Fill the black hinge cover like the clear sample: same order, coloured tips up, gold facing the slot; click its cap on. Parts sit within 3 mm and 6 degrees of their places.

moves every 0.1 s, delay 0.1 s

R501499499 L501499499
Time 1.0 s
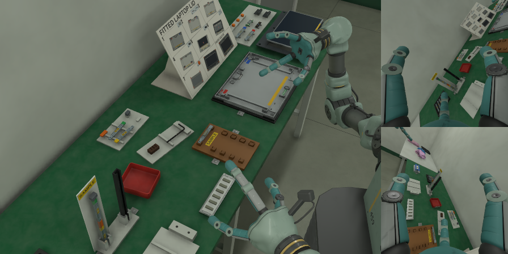C546 R561681488419508442441490580142t500418647i571541647m429541647e627742509 L527675375450511586585528545142t500582647i571459647m429459647e546704265

R501496499 L501496499
R501490499e500491500 L501490499e500492500
R501481498e500482500 L501481499e500484500
R501472498e499474501 L501473498e500476500
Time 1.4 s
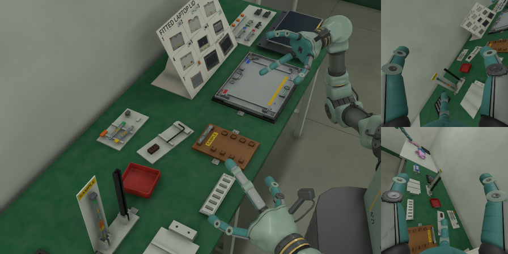C546 R561678488419508442441490580142t500418647i571541647m429541647e627739509 L526672375450511586585528545142t500582647i571459647m429459647e546701265

R502469498e499471502 L502470498e499473501
R501470499e499472502 L501471498e499474501
R501473499e499474501 L501472499e499475501
R501475499e499477500 L501475499e500477500
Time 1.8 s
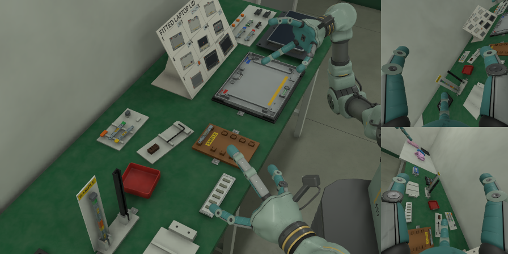C546 R561668488419508442441490580142t500418647i571541647m429541647e627729509 L526661375450511586585528545142t500582647i571459647m429459647e546691265

R501477499e500479499 L501478499e500479500
R501482499e501483496 L501483499e501484499
Le501491500
hold
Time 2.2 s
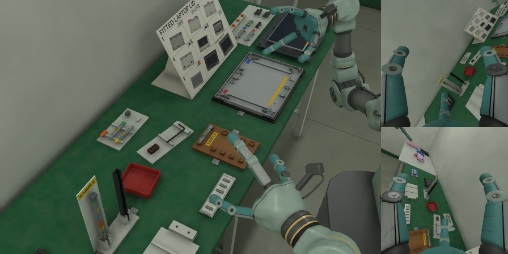C546 R561661488419508442441490580142t500418647i571541647m429541647e627723509 L526655375450511586585528545142t500582647i571459647m429459647e546684265

hold
hold
hold
hold
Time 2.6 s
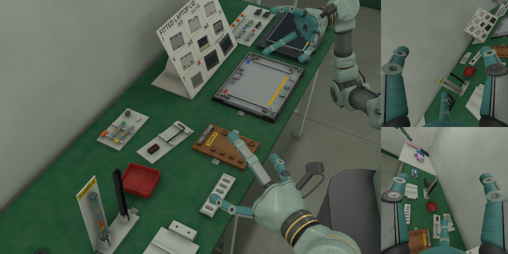C546 R561662488419508442441490580142t500418647i571541647m429541647e627723509 L526655375450511586585528545142t500582647i571459647m429459647e546684265

B500499501
B500497506
B499493515
B498488525
B498482534
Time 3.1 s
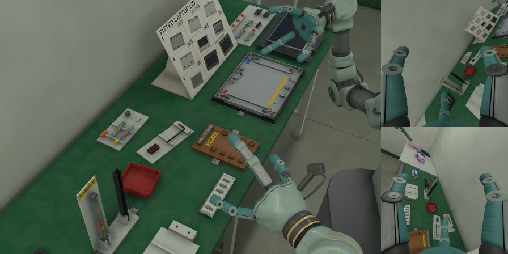C546 R558662487421508439439490578142t500418647i571541647m429541647e622723511 L527655373448511585583528548142t500582647i571459647m429459647e551684264

B498478543
B498474551
L501499501 B498470558
B498467565
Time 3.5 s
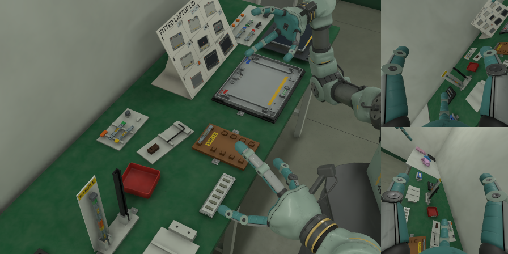C546 R546662486430508429429490569142t500418647i571541647m429541647e604723518 L530655369437511577576528559142t500582647i571459647m429459647e571684264

R501499500 B498465570
B498462575
B498460578
B498459581
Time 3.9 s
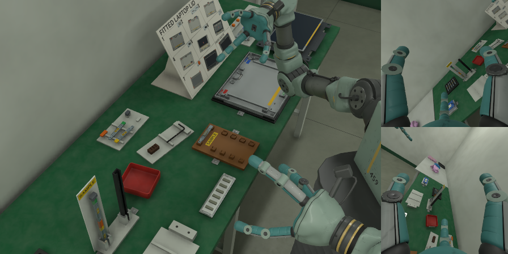C546 R526662479447508416415490552142t500418647i571541647m429541647e575723524 L536655362422511561562528574142t500582647i571459647m429459647e599684268

B498459581
B498459582
B498459580
B498460578
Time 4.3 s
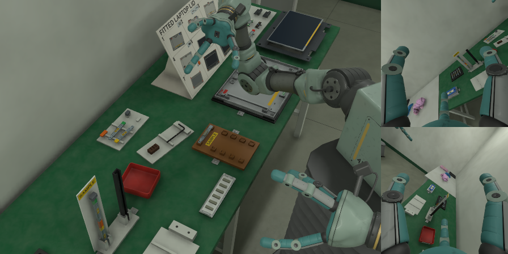C546 R506662468469508405405490530142t500418647i571541647m429541647e543723523 L544655356409511540542528587142t500582647i571459647m429459647e628684280

B498462575
B498465571
B498467565
B498470558
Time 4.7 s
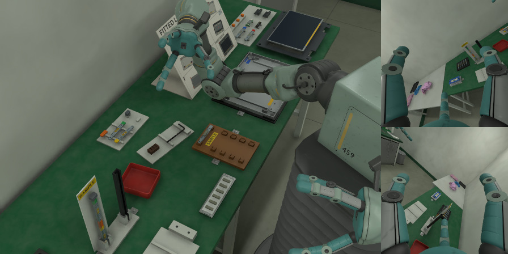C546 R490662453491508401401490508142t500418647i571541647m429541647e516723515 L552655353403511519522528594142t500582647i571459647m429459647e651684296

B498474551
B498479543
B498483534
B499487525
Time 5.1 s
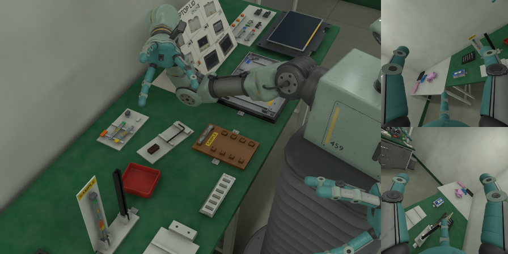C546 R482662442505508400401490494142t500418647i571541647m429541647e500723507 L558655351401511505508528596142t500582647i571459647m429459647e663684309

B499492516
hold
hold
hold
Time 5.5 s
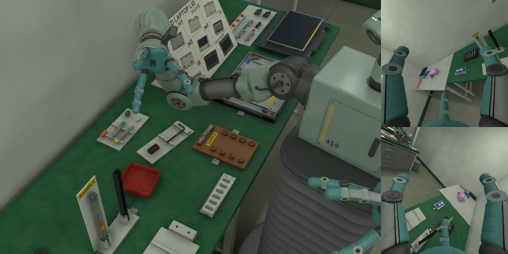C546 R481662438509508401401490490142t500418647i571541647m429541647e497723506 L560655351401511501504528596142t500582647i571459647m429459647e666684312

hold
hold
hold
hold
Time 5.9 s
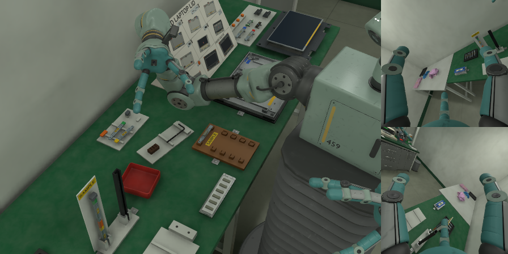C546 R481662438509508401401490490142t500418647i571541647m429541647e497723506 L560655351401511501504528596142t500582647i571459647m429459647e665684312

hold
hold
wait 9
R504497500499498499500t500508500i493496500m507496500
R507496499497496497500t500512500i490494500m510494500
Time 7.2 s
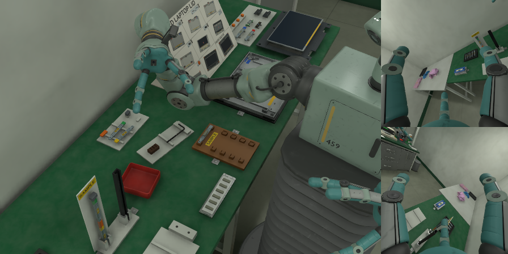C546 R481662438510507401401490490142t500420647i569540647m431540647e497723505 L560655351401511501504528596142t500582647i571459647m429459647e665684312

R512493497494493494500t500511500i490494500m510494500
R517489496491490492500t500508499i491495499m509495499
R523484496488485489500t500506500i491495500m509495500
R527479497485481486500t500505500i491495500m509495500
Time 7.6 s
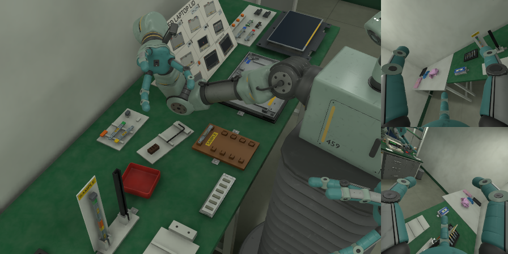C546 R487658437521496402402498479115t500433647i556532647m444532647e496726499 L560655351401511501504528596142t500582647i571459647m429459647e665684312

R528476500483478484500t500506500i490494500m510494500
R527473503483477483500t500507500i490494500m510494500
R524472507483477483500t500508500i490494500m510494500
R520470511483477483500t500508500i490494499m510494499e496508447
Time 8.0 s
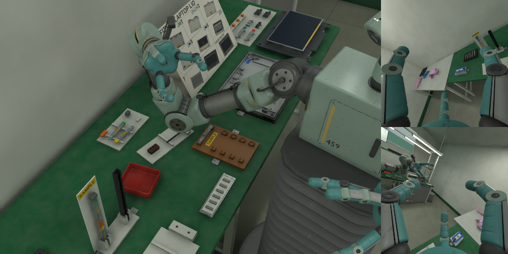C546 R496649438543471415413511452092t500441647i545526647m455526647e495731484 L560655351401511501504528596142t500582647i571459647m429459647e665684312

R516470515483476483500t500508500i490494495m510494495
R511469517483476483500t500508500i490494491m510494491
R506470520484476482500t500509500i489494487m511494487
R501470523484476482500t500511495i490494490m510494490
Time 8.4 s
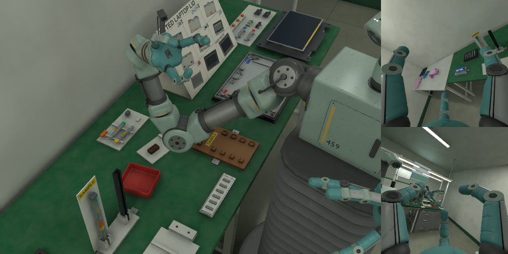C546 R501637445556444438434516426064t500451647i531518638m469518638e494732465 L560655351401511501504528596142t500582647i571459647m429459647e665684312

R495472525485476481500t500512491i490495494m510495494
R489473526485476480500t500512488i492496498m508496498
R482475526486477479500t500513491i495497500m505497500
R476477526486477478500t500510494i497498500m503498500
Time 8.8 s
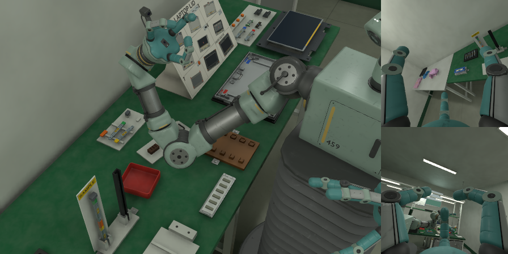C546 R496627454553422467463513408038t500467635i521512632m479512632e496731450 L560655351401511501504528596142t500582647i571459647m429459647e665684312

R469480525487477477500t500507497
R463483524488477476500t500505499
R457487522489477476500t500504500e507495473
R453490519489477475500t500497501i494496497m506496497
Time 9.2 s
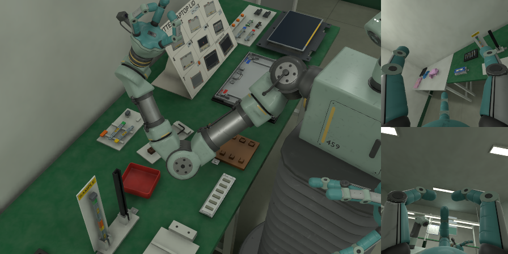C546 R483620463533406492494506400031t500476633i520511633m480511633e498729440 L560655351401511501504528596142t500582647i571459647m429459647e665684312

R449495516490478474500t500502500i500500501m500500501
R445500512491479474500i501501501m499501501
R442506509492480473500i503502501m497502501
R440511505493480473500
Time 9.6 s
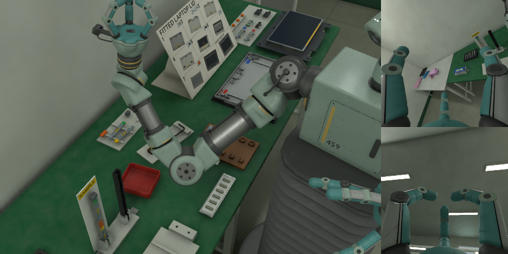C546 R462620468501400508520493402029t500477633i519511633m481511633e500730436 L560655351401511501504528596142t500582647i571459647m429459647e665684312

R439516502494481472500
R439521499495482472500
R441526496496483471500
R443531494497484471500
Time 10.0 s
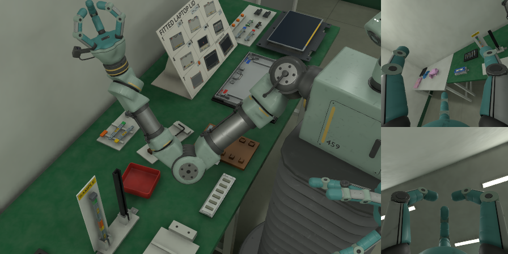C546 R438627467465407510537477410030t500477633i520512632m480512632e501736446 L560655351401511501504528596142t500582647i571459647m429459647e665684312

R446536492497485472500
R449540491498486472500
R453544489499487472500
R456548488501488471500
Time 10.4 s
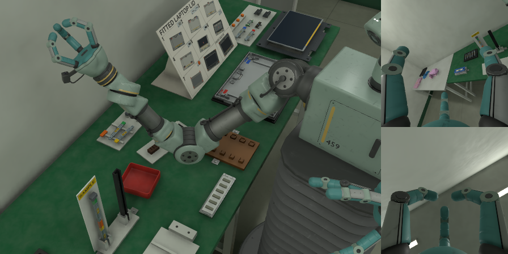C546 R418642463435424502542461418030t500477633i520512632m480512632e501740472 L560655351401511501504528596142t500582647i571459647m429459647e665684312

R460552488501489471500
R465554489502490471500
R470557489502490472500
R474559490503491472500
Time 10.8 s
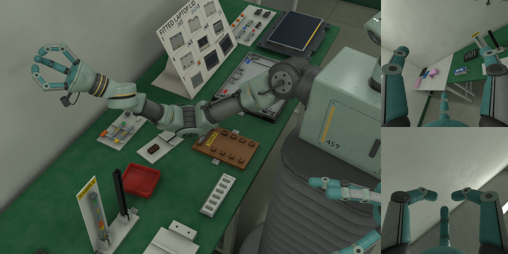C546 R404663459413452491537449422030t500477633i520512632m480512632e501737491 L560655351401511501504528596142t500582647i571459647m429459647e665684312

R479562492504491472500
R484562495505492472500
R489564498505493472500
R494565500506493472500
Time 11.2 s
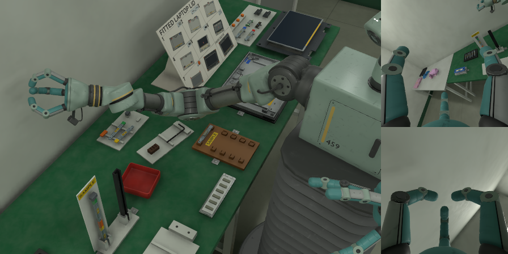C546 R396687456403485480525443422030t500477633i520512632m480512632e502731505 L560655351401511501504528596142t500582647i571459647m429459647e665684312

R499565503507494472500
R503565506508494473500
R508564510508495473500
R513563513509496473500
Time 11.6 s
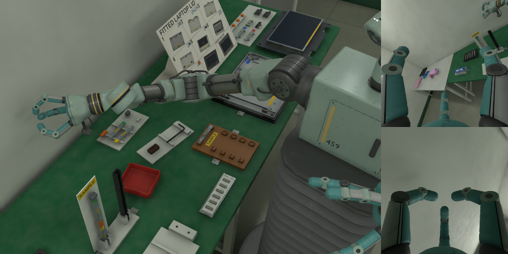C546 R396713458406520473512444418030t500477633i520512632m480512632e504723516 L560655351401511501504528596142t500582647i571459647m429459647e665684312

R517561518510497473500
R521559521511497474500
R525555525511497474500
R528553529512497474500
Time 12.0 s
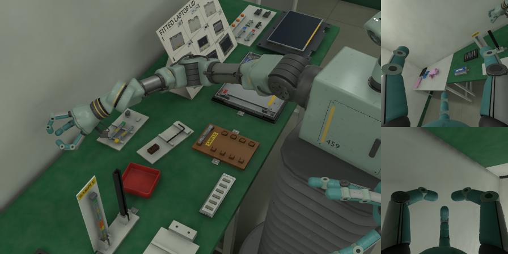C546 R403736465419552474498454411030t500477633i520512632m480512632e505714525 L560655351401511501504528596142t500582647i571459647m429459647e665684312

R531548533513497475500
R533545536514497475500
R535540540514498476500
R537536543515498477500
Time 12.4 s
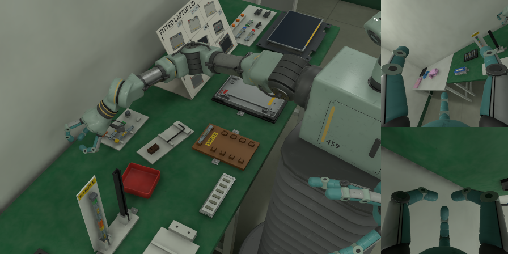C546 R415754478439578483490472405030t500477633i520512632m480512632e507707531 L560655351401511501504528596142t500582647i571459647m429459647e665684312

R539532546515498477500
R539528548516498478500
R537522548515499480500
R535517545515499482500
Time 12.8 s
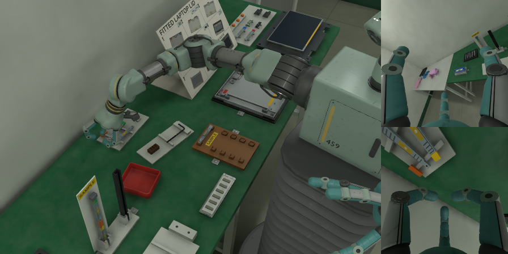C546 R429766496463593499488494401030t500477633i520512632m480512632e509703535 L560655351401511501504528596142t500582647i571459647m429459647e665684312

R529512539513499485500
R524508532510499488500
R517506522507499491500
R511504515505500494500
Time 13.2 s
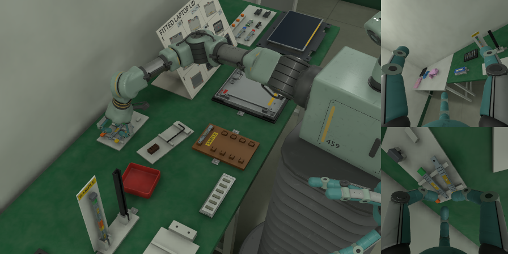C546 R438770509478597511490509401030t500477633i520512632m480512632e511701537 L560655351401511501504528596142t500582647i571459647m429459647e665684312

R506502508
R503502503
hold
R501500500
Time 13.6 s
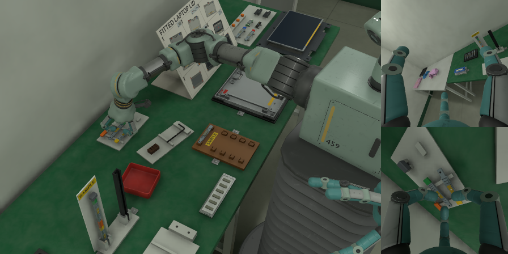C546 R439772511480597514489512401030t500477633i520512632m480512632e511701537 L560655351401511501504528596142t500582647i571459647m429459647e665684312

R501500500
hold
hold
hold
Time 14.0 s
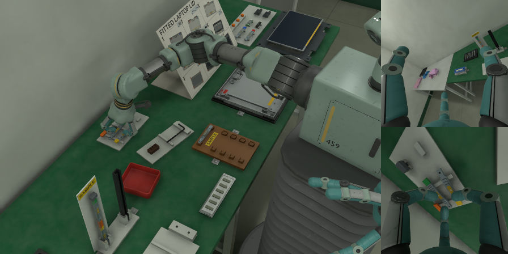C546 R439772511480597514489512401030t500477633i520512632m480512632e511701537 L560655351401511501504528596142t500582647i571459647m429459647e665684312

hold
hold
R502497500
R502496500
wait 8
R502499500
R503500500500499500500
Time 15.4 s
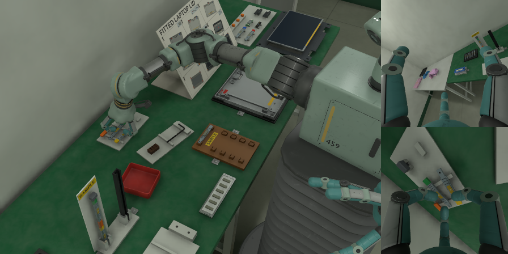C546 R439772510480597514489512401030t500477633i520512632m480512632e511701537 L560655351401511501504528596142t500582647i571459647m429459647e665684312

R505502500
R505504500
R506504500500499500500
R505504500
